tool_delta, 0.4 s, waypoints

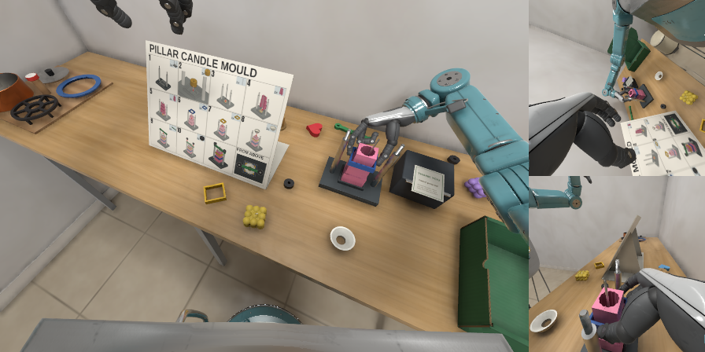R 253 409 356, -32 73 -60, -88 -1 47, 37, tips 16 11 124, 16 82 125, 6 45 63. L -141 101 310, 4 89 46, -99 0 10, 54, tips 15 -12 124, 21 -81 125, 4 -82 125. Base. Head 2 54. Camera 520, 0 81 58, 100 0 0

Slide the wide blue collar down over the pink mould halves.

R493500508500500500485t502538490i503463490m500500500 L500500500t500500500i500500500m500500500 B500500500
